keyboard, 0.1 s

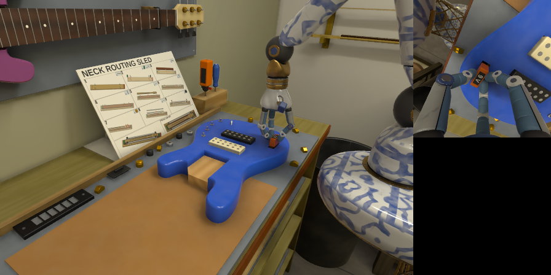R 214 372 750, 5 99 -10, -84 9 54, 13, tips 0 -19 147, 9 9 144, -9 9 144. Base. Camera 459, 1 45 89, 100 -3 0

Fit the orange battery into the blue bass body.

> f2 x13
